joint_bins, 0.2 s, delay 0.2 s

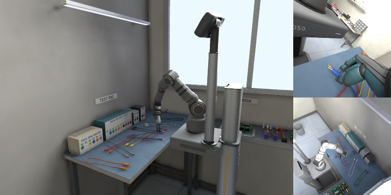R joints -26 36 -42 119 50 74 -158, 335 8 61, -8 -6 -99, -35 94 -3, 6, tips 12 30 104, 17 50 106, 3 49 104. Torso joints 576. Base. Camera -269 1211 625, 50 -84 -22, -86 -51 -2

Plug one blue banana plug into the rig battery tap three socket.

123 119 123 127 121 134 136 0 128 128 128 128 128 128 128 128 128 128 128 128 128
